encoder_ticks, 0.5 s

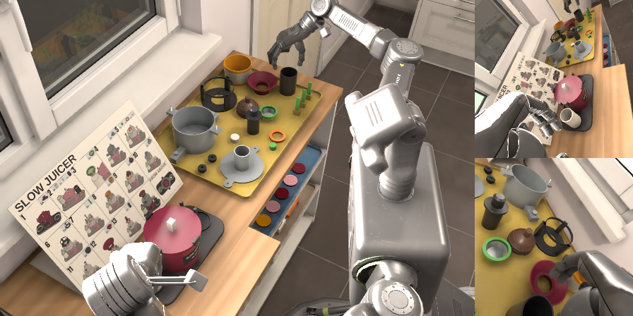R joints 97 109 -84 69 119 -74 -57, 272 -708 927, 0 0 -100, 97 25 0, 68, tips 15 5 125, 24 88 126, 6 88 125, -10 40 66, -21 39 60. L joints 102 49 -48 81 114 -107 -32, 461 258 1154, 0 0 -100, -20 98 0, 30, tips 15 -25 124, 24 -69 125, 6 -69 125, -10 -40 66, -21 -39 60. Torso joints 220. Base. Camera 261 667 1957, 8 -67 -74, -99 -13 0
3149,3286,1087,2834,3397,1204,1395,68,15,5,125,24,88,126,6,88,125,-10,40,66,-21,39,60,3212,2606,1501,2971,3341,833,1689,30,15,-25,124,24,-69,125,6,-69,125,-10,-40,66,-21,-39,60,220,0,0,2048

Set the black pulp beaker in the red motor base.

3150,3285,1071,2807,3406,1205,1365,69,15,5,125,24,89,126,6,88,125,-10,40,66,-21,39,60,3211,2606,1501,2970,3341,832,1688,30,15,-25,124,24,-69,125,7,-70,125,-10,-40,67,-21,-40,60,220,0,0,2048
